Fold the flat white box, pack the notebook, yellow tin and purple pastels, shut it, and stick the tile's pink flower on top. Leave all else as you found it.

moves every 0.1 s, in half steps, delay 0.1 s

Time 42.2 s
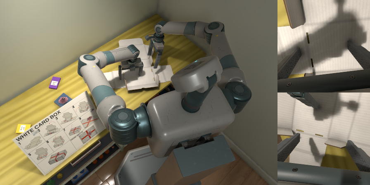C560 R552824501491597478473519594127e622722473 L515842477500600500596500526128e460740421

R504524534500508500500 L500510497500500503500
R502546532500510500500 L498514499499500504500
R502556517 L498520499
R500546503 L498520499498500506500
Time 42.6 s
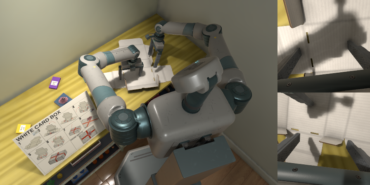C560 R552829506491597478477519595127e619727472 L515842477500600500596500526128e461740421

R500526500
hold
R500502500
hold
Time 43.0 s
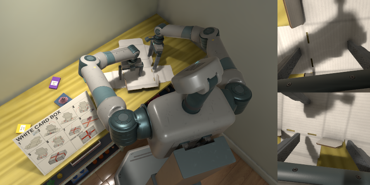C560 R552833506490597478478519596127e618730472 L515842477500600500596500526128e461740421

hold
R505498491498498499500
R508492481
R509472472497498498500e519474505
R510452467e529456508
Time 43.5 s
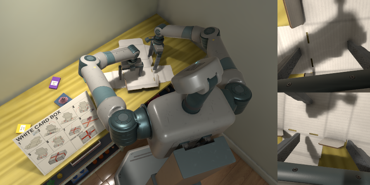C560 R553832503491597478477520595127e620728472 L515842477500600500596500526128e461741421

R512438456
R513440444
R511460450
R509480466
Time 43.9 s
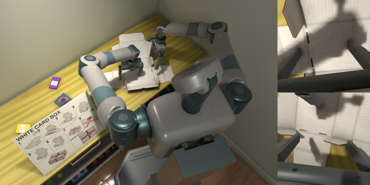C560 R555822497491597479477519596128e628719474 L515842477500600500597500526128e461741421

hold
hold
hold
R507498465
R514492437497500500500e528486499
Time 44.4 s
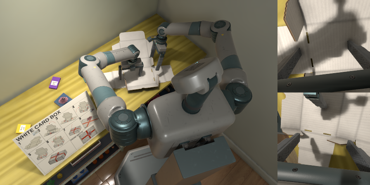C560 R555821495491597479477519595128e629718474 L515842477500600500597500526128e461741421

R520498409500500500500e540482498
R523514403504500501500e541486497
R521532412509500502500e531498496
R518542428513502503500
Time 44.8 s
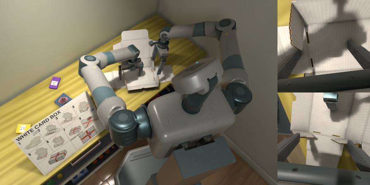C560 R557820483490598482477515596128e637714473 L515842477500600500597500526128e461741421

R511540453518502504500
R506532479520502503500
R498514509516502502500
R494500531509502502493
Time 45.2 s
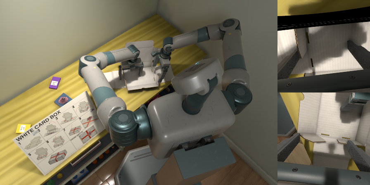C560 R559825476487599494477502597127e639713473 L515842477500600500597500526128e461741421

R491494544502502504500
R490498545501500506475
R493508538505500507500
R495516526505500507474
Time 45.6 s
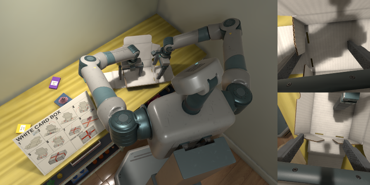C560 R557823482485599498478499598101e640713473 L515842477500600500597500526128e461741421

R499526514494500501500
R501526506482498496480e482524501
R502532501477498494500e470530502
R500530500478498496492e470528502
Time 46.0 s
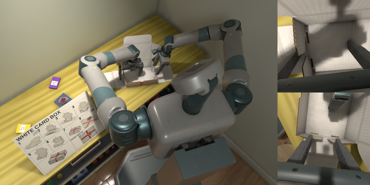C560 R557825484484599495477502597054e639715473 L515842477500600500597500526128e461741421

R500530500e479524501
Re487520500
hold
hold
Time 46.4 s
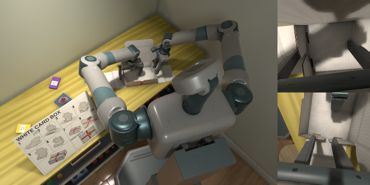C560 R557826483485598487477509597044e637717473 L515842477500600500597500526128e461741421

hold
R503526502498500499500 L498492499
R502526501497500498495 L497460498
L492418497498502506500
R503528502497500498500 L482384496500508503500e462426503
